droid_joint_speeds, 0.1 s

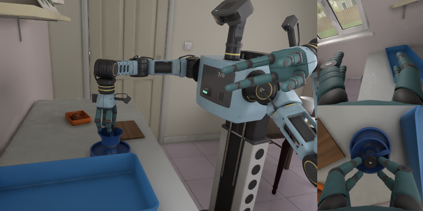R joints 87 20 -80 72 85 -97 -8, 550 -82 127, 0 0 -100, 51 86 0, 34, tips 19 -25 131, 19 25 131, -19 25 131, -19 -25 131. L joints 10 54 56 134 -110 88 -94, 413 439 423, 97 0 -22, -6 -96 -26, 112, tips 19 66 131, 19 -66 131, -19 -66 131, -19 66 131. Torso joints 693. Base. Camera 757 735 495, -44 -84 -31, -89 44 7

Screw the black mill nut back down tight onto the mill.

[0.02, -0.19, 0.00, -0.19, -0.02, -0.08, -2.24, 0.69, 0.000, 0.000, 0.000, 0.000, 0.000, 0.000, 0.000, 0.000, 0.000, 0.000, 0.000, 0.000, 0.00, 0.00, 0.00, 0.00, 0.00, 0.00, 0.00, 0.00, 0.000, 0.000, 0.000, 0.000, 0.000, 0.000, 0.000, 0.000, 0.000, 0.000, 0.000, 0.000, 0.000, 0.000, 0.000, 0.00]
